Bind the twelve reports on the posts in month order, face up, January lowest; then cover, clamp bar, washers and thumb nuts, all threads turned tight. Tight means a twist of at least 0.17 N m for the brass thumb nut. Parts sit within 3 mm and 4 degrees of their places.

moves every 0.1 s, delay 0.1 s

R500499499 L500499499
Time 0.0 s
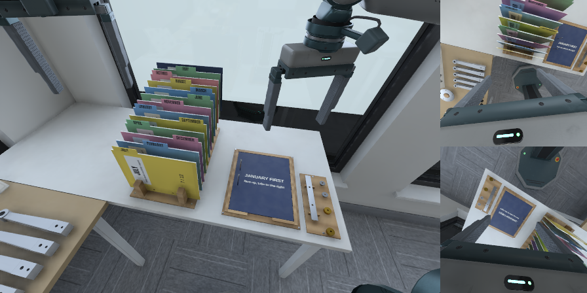C545 R546571340500600500402500481128e627517320 L435548339500600500598500519128e376494280 E490545

R500497499 L500497499
R500493499e499494501 L500493498e501495502
R500486498e499487501 L500487498e500488502
R499479498e499480502 L500479498e500480502
R499472498e499475502 L499473498e501475502
R500467499e498472501 L499467499e502472502
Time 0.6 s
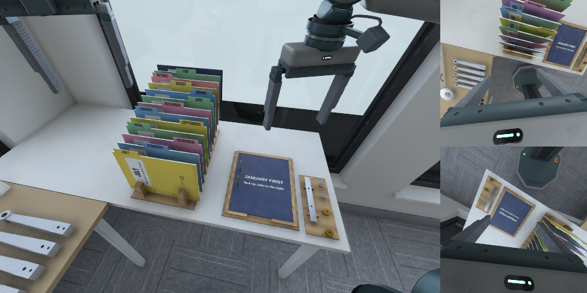C545 R546571340500600500402500481128e627517320 L435548339500600500598500519128e376494280 E490545

R500467499e498471501 L499467499e502472502
R500468499e498472501 L500468499e502473502
R499472499e498474502 L500472499e501475502
R499473499e499475502 L500473499e501475502
R500474499e499475502 L500474498e501475502
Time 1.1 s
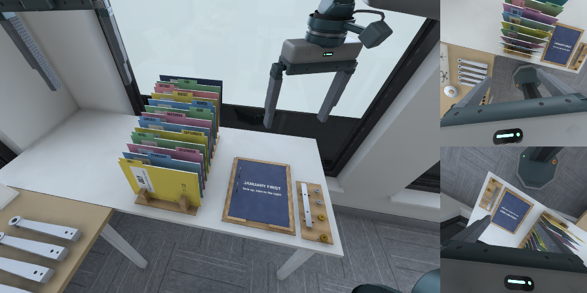C545 R546569340500600500402500481128e627515320 L435546339500600500598500519128e376493280 E490545

R500473498e499474501 L500473498e501474502
R500473498e499474501 L500473498e501475502
R500473498e499475501 L500473499e501475502
R500473499e499475502 L500473499e501475502
R500473499e499475502 L500473499e501475502
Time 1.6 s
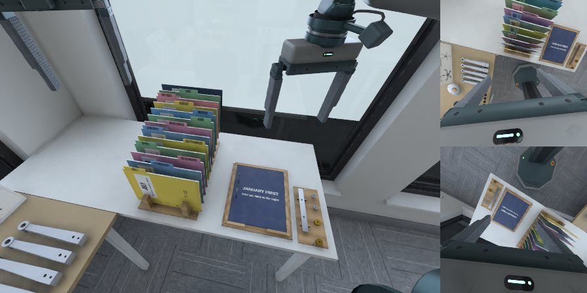C545 R546569340500600500402500481128e627516320 L435546339500600500598500519128e376494279 E490545

R499473499e499474502 L500473498e501475502
R499474499e499475502 L499474498e500476502
R499476498e499475502 L499476498e500476502
R500480498e500477502 L499480499e499477503
R500486498e500484502 L500486499e500484503
